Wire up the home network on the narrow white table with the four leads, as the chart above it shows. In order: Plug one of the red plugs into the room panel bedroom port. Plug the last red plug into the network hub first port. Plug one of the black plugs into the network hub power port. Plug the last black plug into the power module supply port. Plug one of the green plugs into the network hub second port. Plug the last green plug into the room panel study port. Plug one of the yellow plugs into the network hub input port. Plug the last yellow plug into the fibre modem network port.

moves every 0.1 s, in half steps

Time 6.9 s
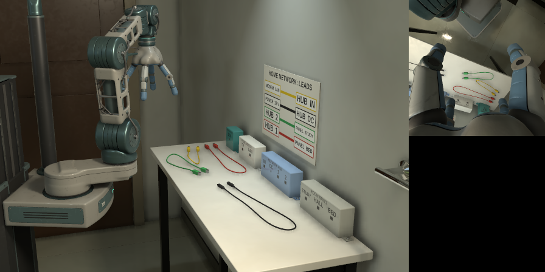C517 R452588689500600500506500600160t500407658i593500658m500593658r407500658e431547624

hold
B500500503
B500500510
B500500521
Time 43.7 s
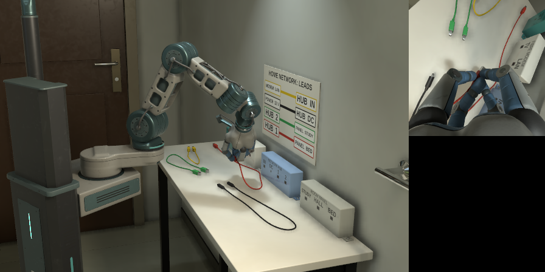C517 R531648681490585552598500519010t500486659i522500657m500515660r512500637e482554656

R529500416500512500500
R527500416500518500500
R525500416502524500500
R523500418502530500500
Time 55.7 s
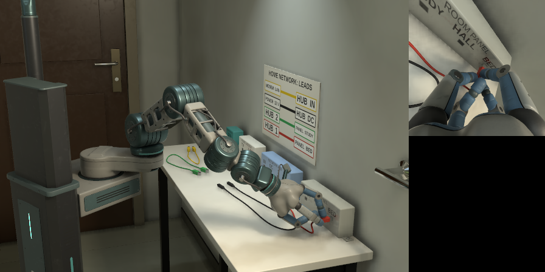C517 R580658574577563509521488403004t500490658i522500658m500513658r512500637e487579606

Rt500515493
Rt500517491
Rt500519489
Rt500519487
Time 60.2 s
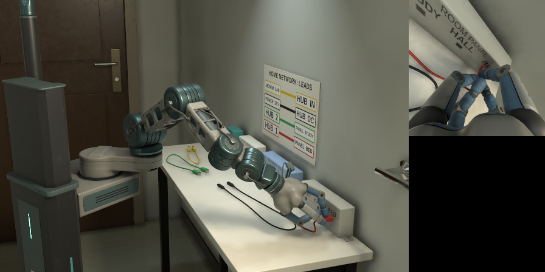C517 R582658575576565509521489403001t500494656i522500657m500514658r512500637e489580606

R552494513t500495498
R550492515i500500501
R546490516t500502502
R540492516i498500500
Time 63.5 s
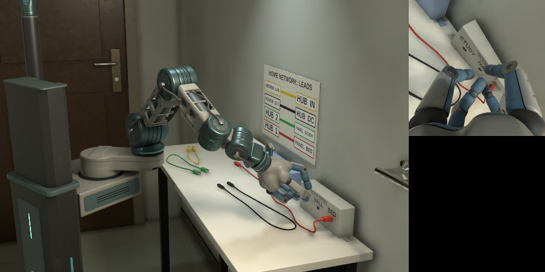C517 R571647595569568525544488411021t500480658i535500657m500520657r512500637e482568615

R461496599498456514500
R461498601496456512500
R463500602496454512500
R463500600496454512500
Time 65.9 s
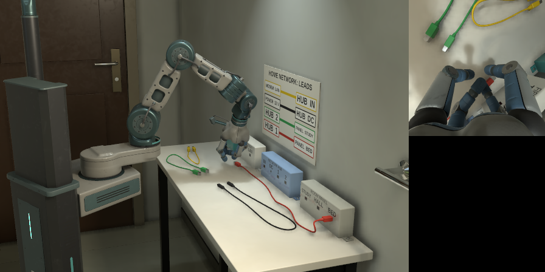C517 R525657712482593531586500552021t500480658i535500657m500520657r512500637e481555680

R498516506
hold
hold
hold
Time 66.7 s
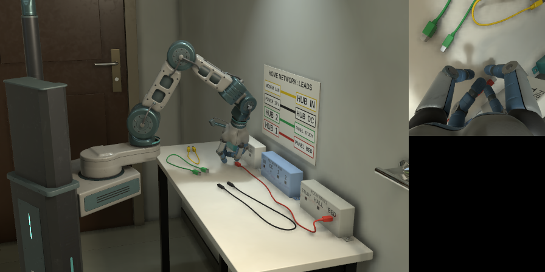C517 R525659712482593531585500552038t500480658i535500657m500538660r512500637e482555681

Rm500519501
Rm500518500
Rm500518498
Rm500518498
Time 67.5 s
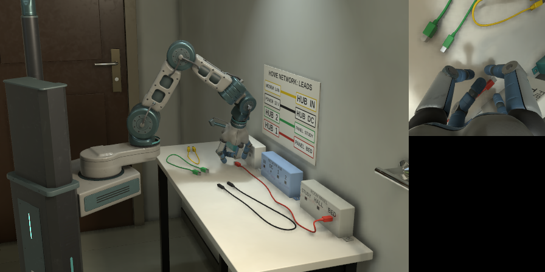C517 R525659712482593531585500552071t500480658i535500657m500570658r512500637e482555681

R502502500m500507498
R502510500m500508498
R502518502500498502500m500507498
R502524502m500504498
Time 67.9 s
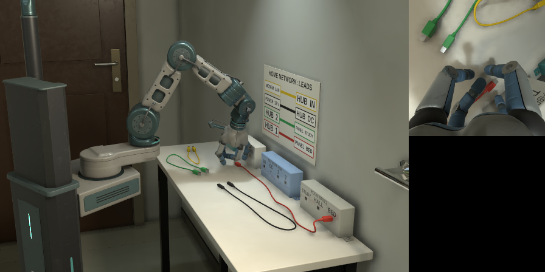C517 R524661712481593531585499553076t500480658i535500657m500575657r512500637e483556681

R504522502m500501499
R504518502m500500499
R506516502498500502500
hold
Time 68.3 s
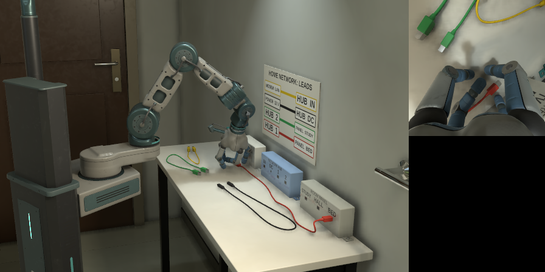C517 R524665712482593531585499553074t500480658i535500657m500574656r512500637e484557681

hold
hold
Rm500489501
hold
hold
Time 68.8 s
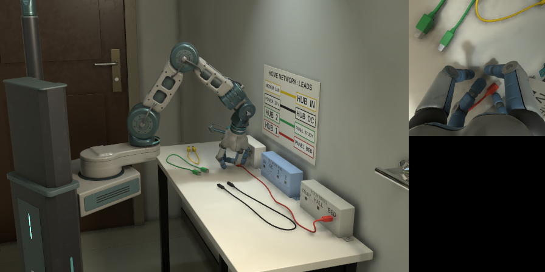C517 R525665712482593530585499553065t500480658i535500657m500565657r512500637e484557681

Rm500495500
Rm500495500
Rm500494500
Rm500494500
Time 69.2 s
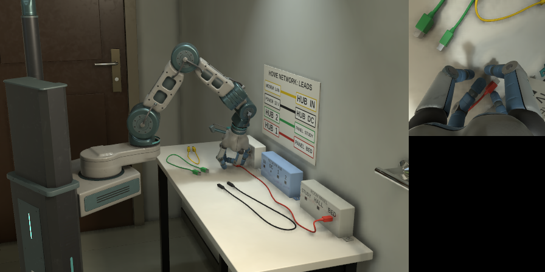C517 R525665712481593530585500553060t500480658i535500657m500559657r512500637e485557682

Rm500494500
hold
hold
hold
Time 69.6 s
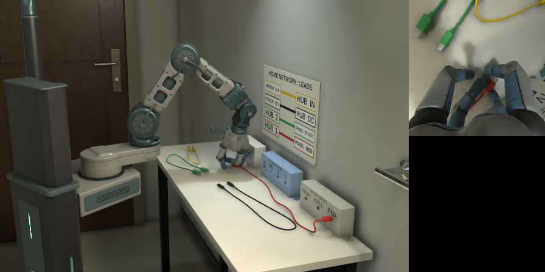C517 R525665712481593530585500553055t500480658i535500657m500554657r512500637e485558681

R498500498
R494500496
R490500494
R486500490e488496504
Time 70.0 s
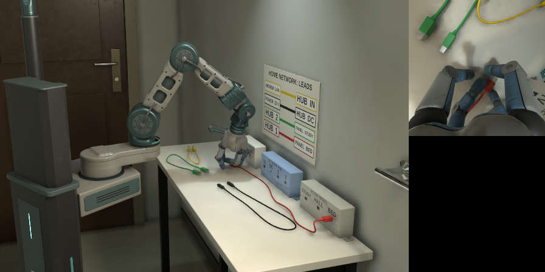C517 R523665711481593530585500553055t500480658i535500657m500554657r512500637e484557681

R484500488
R484498490
R488496492
R494488496
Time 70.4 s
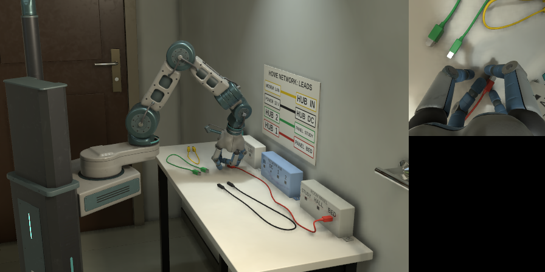C517 R520664709481593530585500553055t500480658i535500657m500554657r512500637e482556681

R504480502496498498500
R516480508488492492500
R524482516482486488500
R526484520480484486500
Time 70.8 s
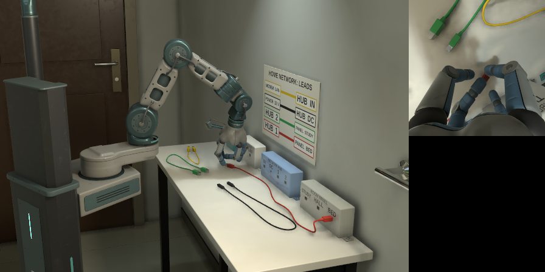C517 R524660711485597520581500559055t500480658i535500657m500554657r512500637e478554685

R524486518482486488500
R512492510
hold
R502500500500500498500m500498499
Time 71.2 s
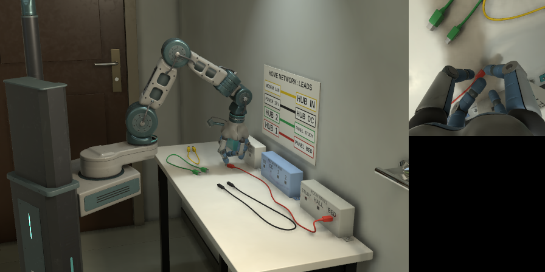C517 R526659713488598514578501563054t500480658i535500657m500553657r512500637e477554689

Rm500496499
Rm500494499
Rm500492501
Rm500496502
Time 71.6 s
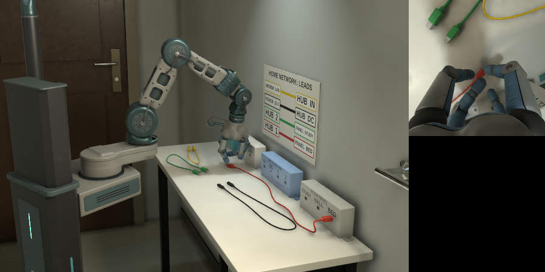C517 R527659713489598514578500563048t500480658i535500657m500548657r512500637e476554689

hold
hold
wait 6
R502500502496496496500
R504502504492492494500
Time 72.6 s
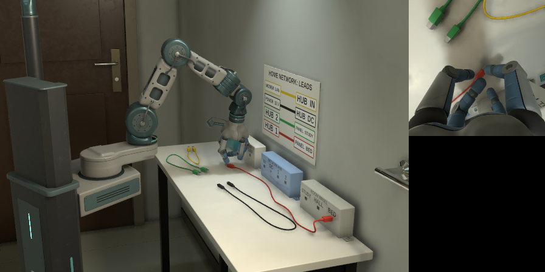C517 R527659713490599513577500563047t500480658i535500657m500546659r512500637e476554690

R504504506490490492500
R506504506490490492500
R504502504494494494500
hold
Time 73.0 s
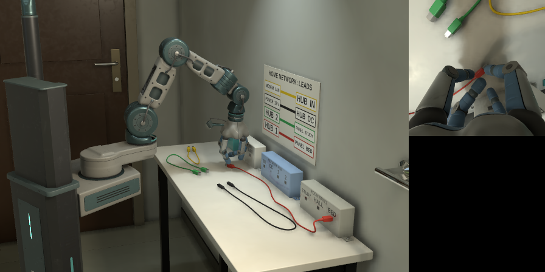C517 R528660714494600506573500568047t500480658i535500657m500546659r512500637e475554693

hold
Rm500489499
Rm500490503
Rm500490503
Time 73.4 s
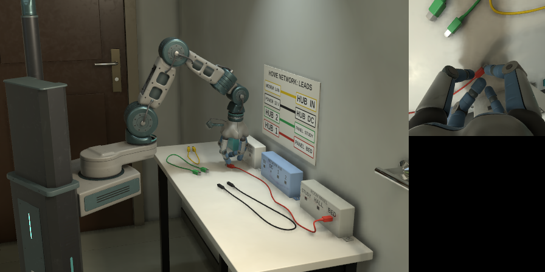C517 R528660714495600506573500568039t500480658i535500657m500538660r512500637e475554693

Rm500490502
Rm500485499
Rm500483497
Rm500485497
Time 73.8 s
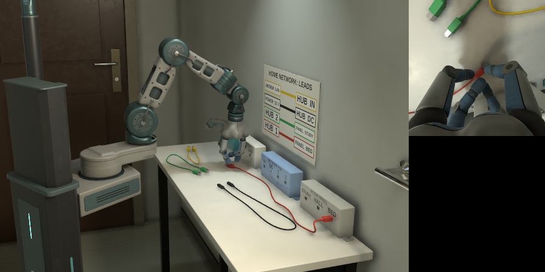C517 R528660714495600506573500568023t500480658i535500657m500523659r512500637e475554693

hold
hold
Ri498500500
hold
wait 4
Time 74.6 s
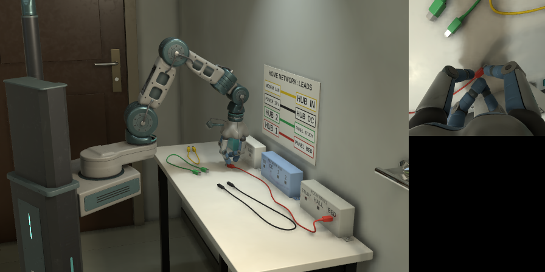C517 R528660714495600506573500568016t500480658i533500657m500516658r512500637e475554693

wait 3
R500508502
R500518504
R500522506
R500518504
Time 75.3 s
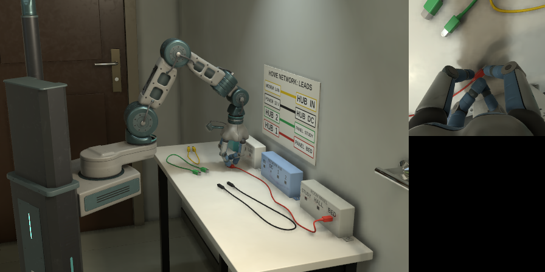C517 R528663715494600506573500568016t500480658i533500657m500516658r512500637e476555694

R500514502
R500510500
hold
Ri499500500
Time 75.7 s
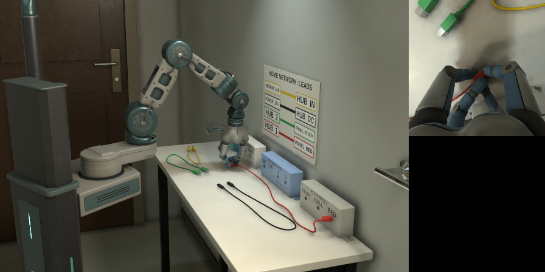C517 R528665715494600506573500568016t500480658i533500657m500516658r512500637e477555694

Ri498500500
hold
Rt500504500m500495500
hold
Ri498500500m500495500
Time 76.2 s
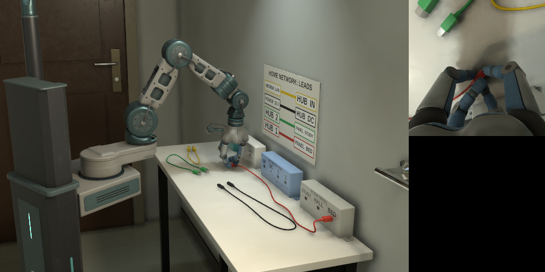C517 R528665715494600506573500568012t500483658i533500658m500514659r512500637e477555694

Rt500503499m500495499
Rt500504499i497500500m500494499
Rt500506498m500493498
Rt500507497m500491496
R500504500t500508497i497500499m500489494
Rt500508496i497500498
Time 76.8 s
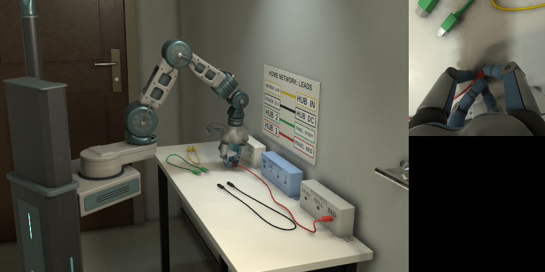C517 R528665715494600506573500568010t500484658i533500658m500513659r512500637e477555694

hold
hold
R502500498504500504500t500500499i500500501m500493496
R502496498508500508500m500490495
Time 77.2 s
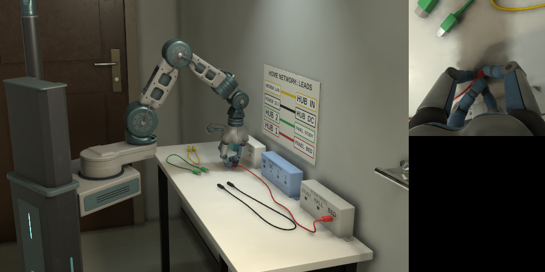C517 R528665715493599507573500568010t500484658i532500657m500513659r512500637e478556693

R504492496514500514500t500501499m500487493
R502488498520500520500t500504498m500485492
R504486496524500522500t500507497m500485491
R504486494526500522500t500511496i500500499m500485491
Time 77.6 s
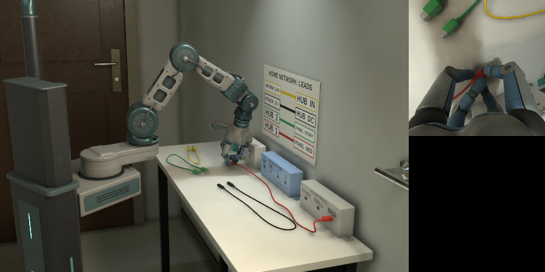C517 R528662715481596520573501568010t500481658i533500658m500510658r512500637e485558687

R504486494526500522500
R504488496524500522500
R504490496520500518500t500505498m500499500
R502492496516500514500t500508497m500498500
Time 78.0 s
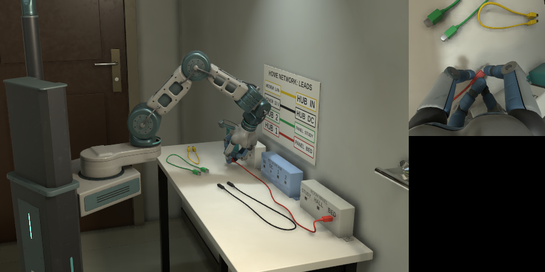C517 R529659714467588535573500568010t500482659i533500657m500511658r512500637e495565678

Rt500510496m500496499
Rt500510495m500492497
Rt500509495m500487494
Rt500507496m500483491
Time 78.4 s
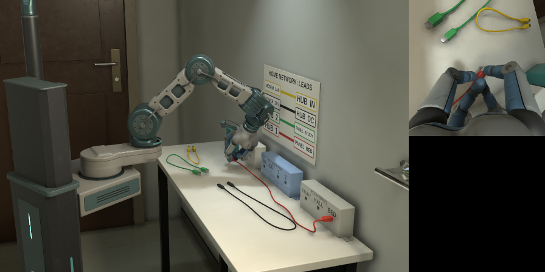C517 R529659714464585538573500568010t500486657i533500657m500515660r512500637e498567676

hold
Rt500497501i489500500m500492495
Rt500496502m500488493
Rt500496502i489500500m500486492
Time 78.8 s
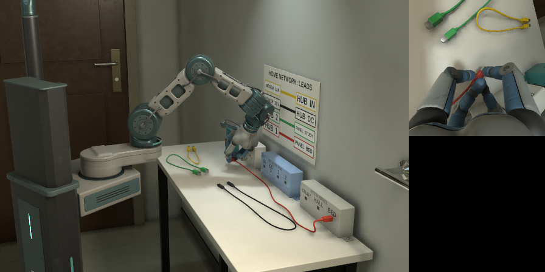C517 R529659714464585538573500568011t500481658i527500658m500512658r512500637e498567676

Rt500500501i488500500m500485491
Rt500506498i490500499m500486492
Rt500513495m500489494
hold
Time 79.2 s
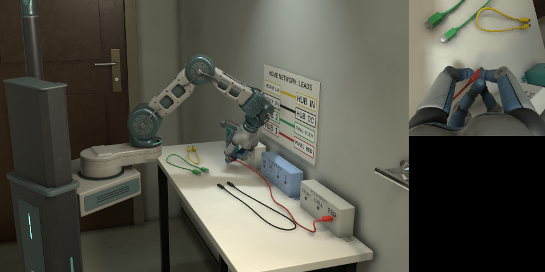C517 R529659714464585538573500568009t500478660i518500658m500506655r511500638e498567676

Rt500512494i504500500m500507505
Rt500516491m500508505
Rt500518488i504500499m500507504
Rt500515490m500498500
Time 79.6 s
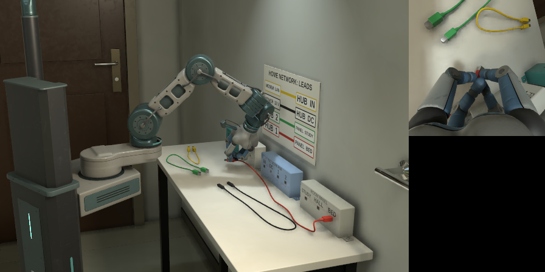C517 R529659714464585538573500568010t500490654i521500658m500519662r511500638e498567676

Rt500506496m500490495
Rt500496504m500488495
hold
hold
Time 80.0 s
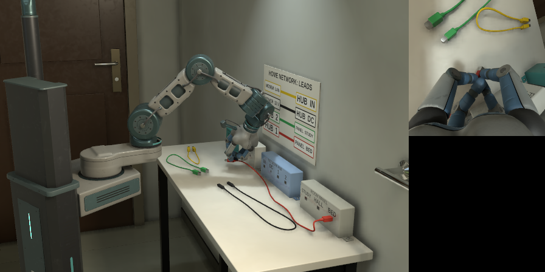C517 R529659714464585538573500568010t500489655i522500657m500518662r512500637e498567676

hold
Rt500494503
Rt500494503
Rt500492502i510500500m500506499
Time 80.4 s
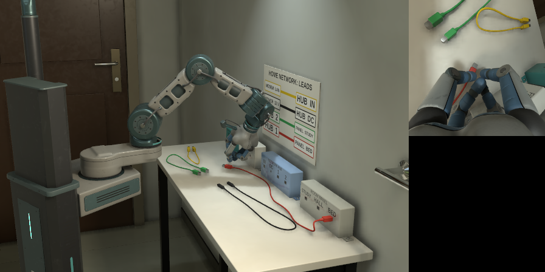C517 R529659714464585538573500568006t500485657i522500657m500510658r512500637e498567676

hold
hold
hold
hold
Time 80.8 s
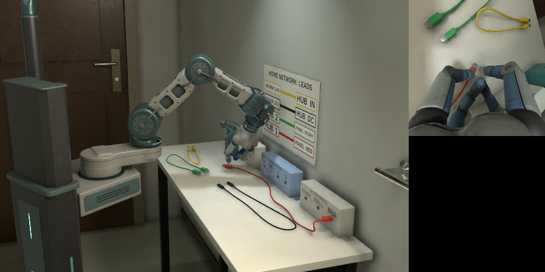C517 R529659714464585538573500568016t500480658i532500657m500516657r512500637e498567676

hold
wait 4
R498500500496498496500
R498500500492494490500
R496500502488490484500
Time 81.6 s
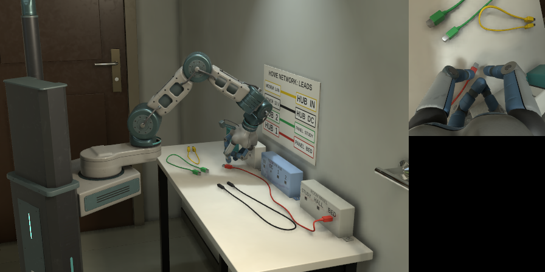C517 R529659714467588534571499570016t500480658i532500657m500516657r512500637e496565678

R496500502484488480500
R494500502480486480500
R494500504478484478500
R494500502480484478500
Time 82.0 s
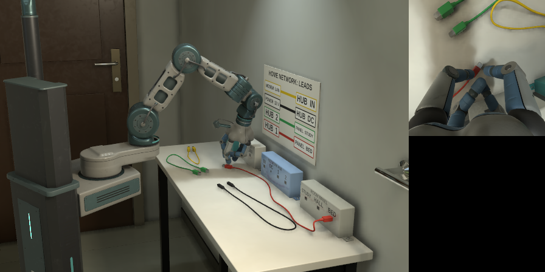C517 R528659714479596519563499578016t500480658i532500657m500516657r512500637e486559686

R494500502480486478500
R494500500484490482500
R496500502488492488500
R500500500492496492500
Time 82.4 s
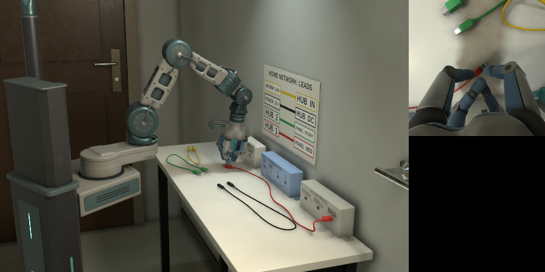C517 R527660714489599508557500582017t500480658i532500657m500516657r512500637e478555691

R500500502
hold
hold
R498506498500498500500
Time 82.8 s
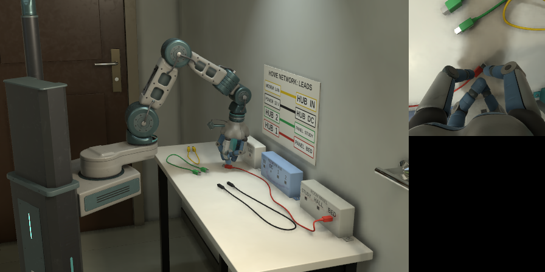C517 R527660714490599507557500582017t500480658i532500657m500516657r512500637e477554692

R494514498498498498500
R494518498
R494516500498498498500
R498514500500498500500
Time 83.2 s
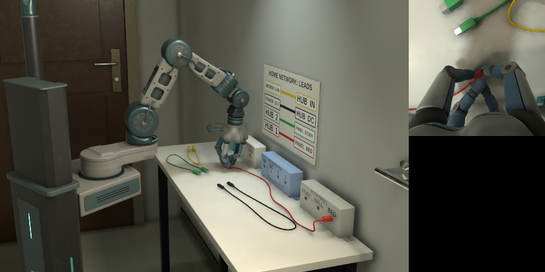C517 R526663714491599506555500583017t500480658i532500657m500516657r512500637e477555693

R500512500502500502500
R502510500
R500508500502500502500
R500504500i500500501
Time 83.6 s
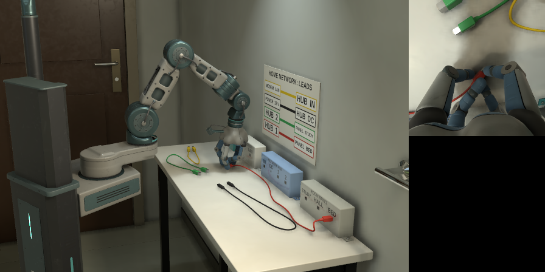C517 R526665714490599507556500583016t500480658i532500657m500516657r512500637e479556692

Ri501500501
hold
Ri501500501
Rt500504500m500495500
hold
Rm500495500
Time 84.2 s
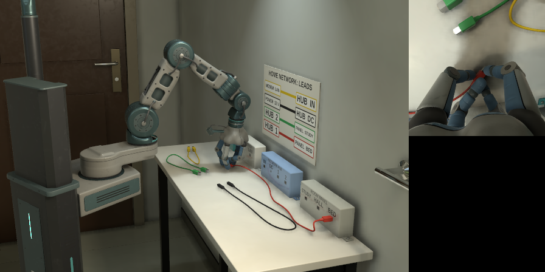C517 R526665714489599507556500583012t500483658i533500658m500514658r512500637e479556692

Rt500503499i501500500m500495500
Rt500504498
Rt500506498i500500499m500495500
Rt500507497m500493498
